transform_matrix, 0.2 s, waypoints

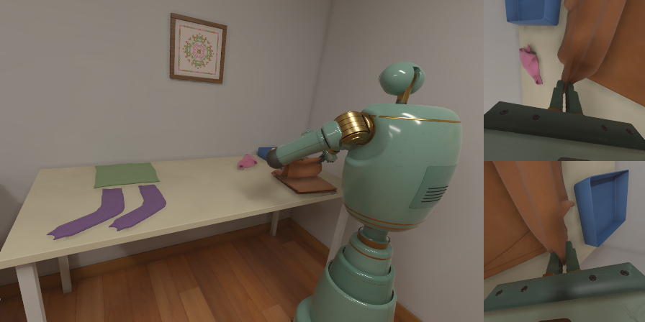R 536 -110 135, 64 1 -76, 76 0 64, 8. L 517 137 162, 65 1 -76, -76 0 -65, 7. Base. Camera -586 971 564, 85 -41 -31, -40 -91 11
right matrix: -0.010 0.765 0.644 0.536 1.000 0.004 0.010 -0.110 0.005 0.644 -0.765 0.135; gripper: 0.008
left matrix: 0.005 -0.757 0.654 0.517 -1.000 -0.002 0.006 0.137 -0.004 -0.654 -0.757 0.162; gripper: 0.007
base: 0.000 0.000 0.000

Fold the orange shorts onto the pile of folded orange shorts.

right matrix: -0.009 0.741 0.672 0.522 1.000 0.006 0.008 -0.109 0.002 0.672 -0.741 0.123; gripper: 0.007
left matrix: 0.006 -0.733 0.681 0.503 -1.000 -0.004 0.004 0.139 0.000 -0.681 -0.733 0.148; gripper: 0.006
